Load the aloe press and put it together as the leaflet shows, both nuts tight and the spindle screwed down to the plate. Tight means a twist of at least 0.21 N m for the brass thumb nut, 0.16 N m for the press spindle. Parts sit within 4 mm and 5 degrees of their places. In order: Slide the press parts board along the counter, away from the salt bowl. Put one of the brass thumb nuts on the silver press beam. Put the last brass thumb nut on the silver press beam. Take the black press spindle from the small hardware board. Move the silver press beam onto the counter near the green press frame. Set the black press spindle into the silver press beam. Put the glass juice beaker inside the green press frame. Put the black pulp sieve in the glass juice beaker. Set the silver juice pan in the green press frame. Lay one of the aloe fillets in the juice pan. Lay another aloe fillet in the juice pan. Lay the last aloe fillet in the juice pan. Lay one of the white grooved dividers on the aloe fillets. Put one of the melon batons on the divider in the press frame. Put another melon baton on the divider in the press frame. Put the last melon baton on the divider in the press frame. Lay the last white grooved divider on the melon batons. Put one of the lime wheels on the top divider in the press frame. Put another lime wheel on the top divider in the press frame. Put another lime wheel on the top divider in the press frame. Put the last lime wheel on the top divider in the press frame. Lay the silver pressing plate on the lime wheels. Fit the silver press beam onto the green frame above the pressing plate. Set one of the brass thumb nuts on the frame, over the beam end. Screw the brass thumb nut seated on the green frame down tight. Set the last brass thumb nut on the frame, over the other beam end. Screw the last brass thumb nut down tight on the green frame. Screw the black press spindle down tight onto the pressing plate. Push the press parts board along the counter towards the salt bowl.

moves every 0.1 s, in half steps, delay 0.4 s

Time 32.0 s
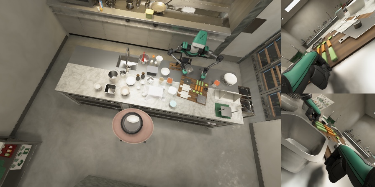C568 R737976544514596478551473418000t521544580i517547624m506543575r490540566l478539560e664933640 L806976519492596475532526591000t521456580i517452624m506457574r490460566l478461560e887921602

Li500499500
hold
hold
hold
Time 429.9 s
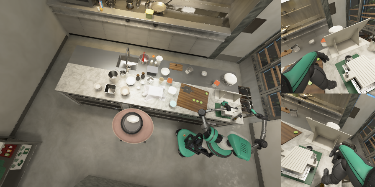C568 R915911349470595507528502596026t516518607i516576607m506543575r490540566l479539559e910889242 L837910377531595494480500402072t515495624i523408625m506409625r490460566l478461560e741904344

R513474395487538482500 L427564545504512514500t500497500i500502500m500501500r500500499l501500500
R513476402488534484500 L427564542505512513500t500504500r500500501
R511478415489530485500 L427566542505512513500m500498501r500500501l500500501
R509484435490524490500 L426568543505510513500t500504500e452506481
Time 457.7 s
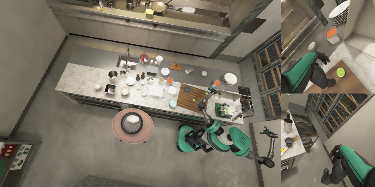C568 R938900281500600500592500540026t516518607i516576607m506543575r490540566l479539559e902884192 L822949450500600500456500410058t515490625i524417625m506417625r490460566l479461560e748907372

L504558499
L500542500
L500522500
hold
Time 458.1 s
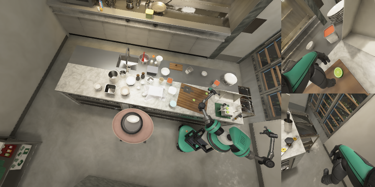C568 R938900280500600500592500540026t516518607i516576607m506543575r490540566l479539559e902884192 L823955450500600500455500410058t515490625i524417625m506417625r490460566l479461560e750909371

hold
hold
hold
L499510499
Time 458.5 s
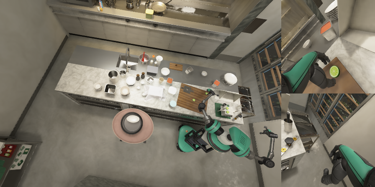C568 R938900280500600500592500540026t516518607i516576607m506543575r490540566l479539559e902884192 L824965450500600500455500411058t515490625i524417625m506417625r490460566l479461560e751913370

L499522499
L499530499
L500530500
L500528500
L499524499
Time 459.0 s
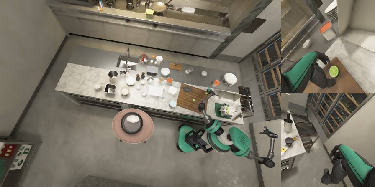C568 R938900280500600500592500540026t516518607i516576607m506543575r490540566l479539559e902884192 L824966450500600500455500411058t515490625i524417625m506417625r490460566l479461560e751913370

hold
L500504500
hold
Lt500495500i500505500m500505500
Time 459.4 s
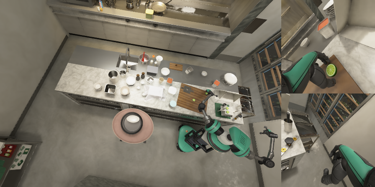C568 R938900281500600500592500540026t516518607i516576607m506543575r490540566l479539559e902884192 L824972450500600500455500411058t515490625i524417625m506417625r490460566l479461560e752915369

hold
Lt500495500i500505500m500505500
Lt500496500i500505500m500505500
Lt500496500i500505500m500505500
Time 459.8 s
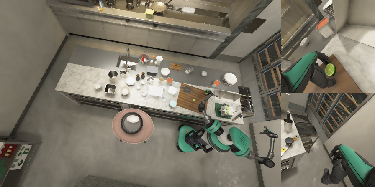C568 R938900280500600500592500540026t516518607i516576607m506543575r490540566l479539559e902884192 L824973450500600500455500411058t515490625i524417625m506417625r490460566l479461560e752916369

Lt500496500i500506500m500505500
Lt500500499i500506500m500506500
Lt500497499i499501499m500501499
Lt500491499i499502499m500502499r500500498l500499499
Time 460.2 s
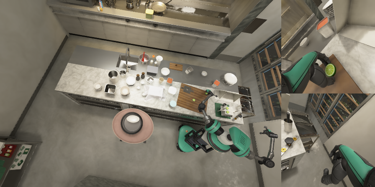C568 R938900280500600500592500540026t516518607i516576607m506543575r490540566l479539559e902884192 L824973450500600500455500411044t515484625i524424626m506424626r490460566l479461560e752916369

Lt501487498i499502499m500502498r500500497l501500497
Lt501489499i500504500m500504499r500500497l501499497
Li500506500m500505499r500500497
Li499506499r500500497l501500498
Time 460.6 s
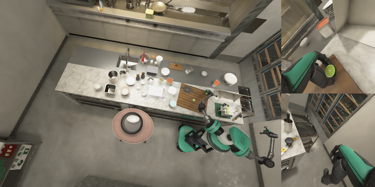C568 R938900280500600500592500540026t516518607i516576607m506543575r490540566l479539559e902884192 L824973450500600500455500411042t515484624i524427625m506427625r490460566l478461560e752916369

Lr500500497l500500498
hold
L500496500r500499497l500500498
L500480500
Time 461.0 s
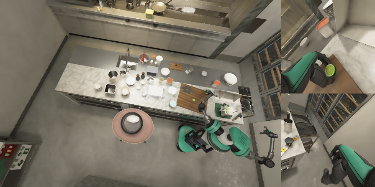C568 R938900280500600500592500540026t516518607i516576607m506543575r490540566l479539559e902884192 L824973450500600500455500411040t515482624i524427626m506427625r490460562l479460556e752916369

L500456500i500505499r500499498l500499498
L501428499
L504406493r500499498l500499498
L510392487500502500500e487462510
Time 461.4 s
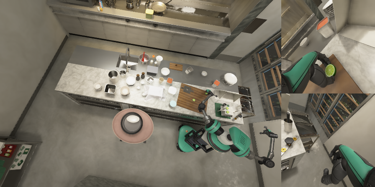C568 R938900280500600500592500540026t516518607i516576607m506543575r490540566l479539559e902884192 L824972450500600500455500411040t515482624i523427625m506427625r490460559l479460554e752915369

L515386481500506500500e492458511
L517384477499506501500r499498499l500499499
L518384476499506501500
L518384476499506499500
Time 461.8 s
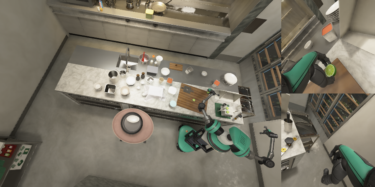C568 R938900281500600500592500540026t516518607i516576607m506543575r490540566l479539559e902884192 L824957449500600501455501411040t515482624i524427625m506427625r490459557l478459552e750912370

L518384476499506499500
L518386476499506501500
L519384474499506501500
L518386476500506500500
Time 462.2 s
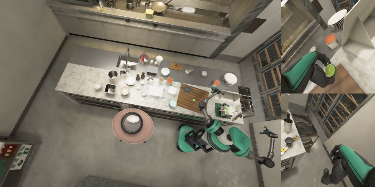C568 R938900280500600500592500540026t516518607i516576607m506543575r490540566l479539559e902884192 L827934445500600501451500413040t515482624i524427625m506427625r490457555l478458550e749904372

L519384474500506500500
L522388471500506500500e537446502
L529394461500506500500
L540420441500512500500
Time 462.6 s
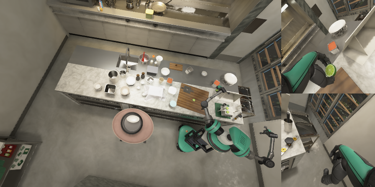C568 R938900280500600500592500540026t516518607i516576607m506543575r490540566l479539559e902884192 L831911440500600500448500415040t515482624i524427625m506427625r490457555l478458550e753897374

L554452421499518501500
L561492411499522501500
L562520407500524500500
L561538409500522500500
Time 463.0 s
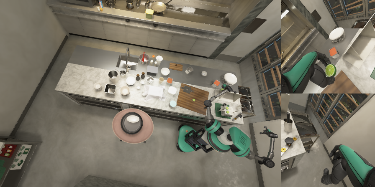C568 R938900281500600500592500540026t516518607i516576607m506543575r490540566l479539559e902884192 L836890433500600500444500417040t515482624i524427625m506427625r490457555l478458550e760887374

L561544409499522499500e510526498
L560546407499522499500e513522498
L558546409499520499500
L558546406499520501500
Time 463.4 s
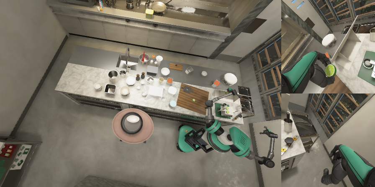C568 R938900280500600500592500540026t516518607i516576607m506543575r490540566l479539559e902884192 L848889415500600501432500427040t515482624i524427625m506427625r490457555l478458550e765887374

L560544407499522501500
L558544406500522500500
L557544407499522499500
L557536404499522499500
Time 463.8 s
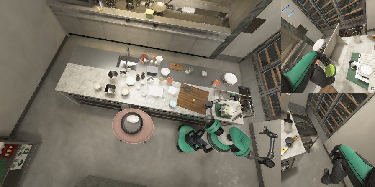C568 R938900280500600500592500540026t516518607i516576607m506543575r490540566l479539559e902884192 L860898397500600501422501437040t515482624i524427625m506427625r490457555l478458550e768893373

L557532404499522499500
L554522407500520500500e546506484
L548516416500518500500e544500484
L537510436500514500500
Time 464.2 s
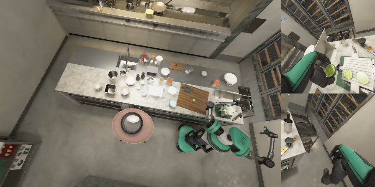C568 R938900280500600500592500540026t516518607i516576607m506543575r490540566l479539559e902884192 L872907378500600500414500450040t515482624i524427625m506427625r490457555l478458550e775898372

L523508456499510499500
L511504477
hold
L500498500
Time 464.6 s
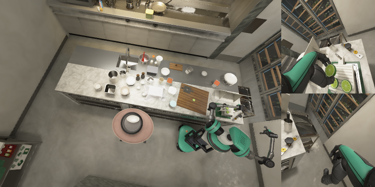C568 R938900280500600500592500540026t516518607i516576607m506543575r490540566l479539559e902884192 L882912360500600500408500462040t515482624i524427625m506427625r490457555l478458550e784899368

hold
hold
hold
L499512499
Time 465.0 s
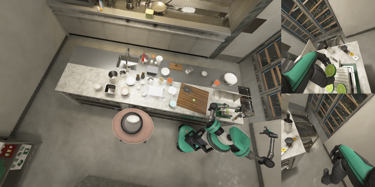C568 R938900281500600500592500540026t516518607i516576607m506543575r490540566l479539559e902884192 L885913356500600500407500465040t515482624i524427625m506427625r490457555l478458550e787900367

L497528497
L497548497
L497558500500502500500
L497562500
L499560499
L500548497
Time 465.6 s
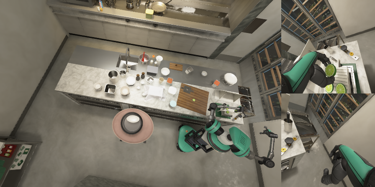C568 R938900280500600500592500540026t516518607i516576607m506543575r490540566l479539559e902884192 L885915356500600500407500464040t515482624i524427625m506427625r490457555l478458550e786901367

L500534500
L500516500
hold
hold
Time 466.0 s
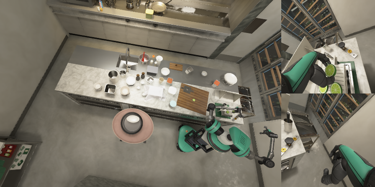C568 R938900280500600500592500540026t516518607i516576607m506543575r490540566l479539559e902884192 L884927356500600500406500465040t515482624i524427625m506427625r490457555l478458550e783907367

hold
hold
L500512500
L503526500499500501500
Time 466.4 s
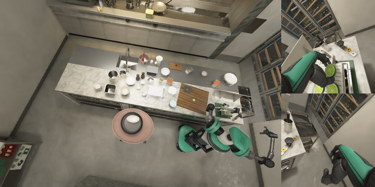C568 R938900280500600500592500540026t516518607i516576607m506543575r490540566l479539559e902884192 L884931356500600500406500465040t515482624i524427625m506427625r490457555l478458550e783910366

L503534497
L501528499t501492499i499504500m500504499
L500516500t500497500i500501500m500501500
L500506500t500501500i500499500m500499500
L500500500t500501500m500499500
Lt500502500i500498500m500498500
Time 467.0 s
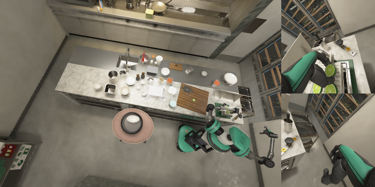C568 R938900280500600500592500540026t516518607i516576607m506543575r490540566l479539559e902884192 L885936356499600499406499465040t515482624i524427625m506427625r490457555l478458550e782911366

Lt500502500i500498500m500497500
Lt500504500i500496500m500496500
Lt500502500i500496500m500496500r500502504l501502503
Ll500501503
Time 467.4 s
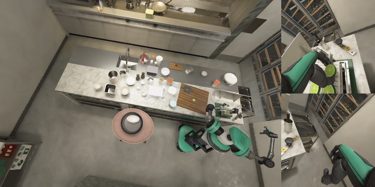C568 R938900280500600500592500540026t516518607i516576607m506543575r490540566l479539559e902884192 L885938356500600499406499465043t515484624i524426625m506426625r490457555l478458550e782912366

Lr500502507l501502505
Lr500500504l500501503
Lr500500504l501502503
Ll501501503
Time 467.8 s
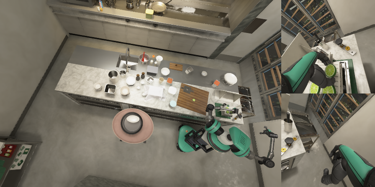C568 R938900280500600500592500540026t516518607i516576607m506543575r490540566l479539559e902884192 L885938356500600499406499465050t515487625i524422625m506422626r490457556l478459551e782912366

Lr500500502
Lr500500502
Ll500500501
L500488500r500501501
